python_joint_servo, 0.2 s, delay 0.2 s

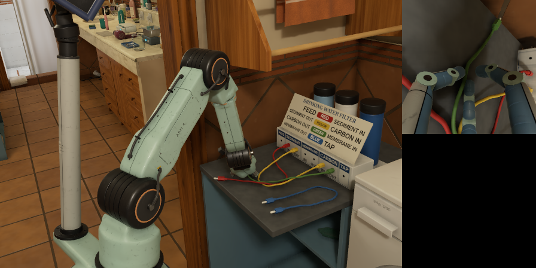R joints -7 34 117 -38 -34 73, 552 167 740, 63 44 -64, 76 -52 38, 17, tips 0 -15 146, 17 10 146, -13 8 146. Torso joints 137. Base. Camera -432 -716 1487, 60 69 -41, 73 -68 -7
arm.servo_j([-0.126, 0.591, 2.038, -0.662, -0.600, 1.270])
arm.gripper.move(0.017)
arm.move_thumb(0.000, -0.015, 0.146)
arm.move_index(0.017, 0.010, 0.146)
arm.move_middle(-0.013, 0.008, 0.146)
torso.move(0.137)
base.move(0.000, 0.000, 0.000)

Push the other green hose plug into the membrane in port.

arm.servo_j([-0.129, 0.595, 2.028, -0.669, -0.595, 1.277])
arm.move_thumb(0.000, -0.016, 0.146)
arm.move_middle(-0.013, 0.007, 0.146)
